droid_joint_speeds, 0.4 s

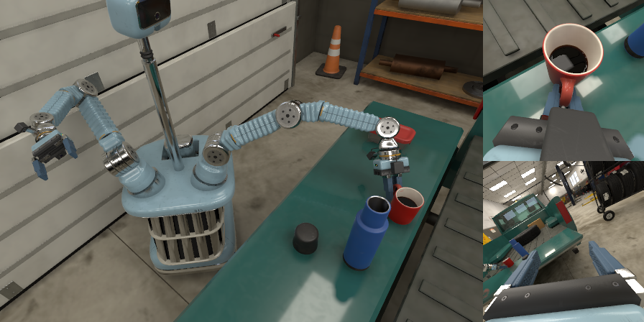R joints -16 -55 -20 139 36 29 127, 319 -262 237, 87 49 -7, 45 -84 -32, 94. L joints 76 33 27 45 9 67 -64, 424 773 39, 63 3 -77, 4 -100 0, 18. Torso joints 253. Camera 1011 262 815, -73 3 -68, 9 99 -6

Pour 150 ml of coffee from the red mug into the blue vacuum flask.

[0.00, 0.00, 0.00, 0.00, 0.00, 0.00, 0.00, 0.00, -0.20, -0.33, -0.10, 0.18, -0.14, -0.15, 0.31, 1.00, 0.000]
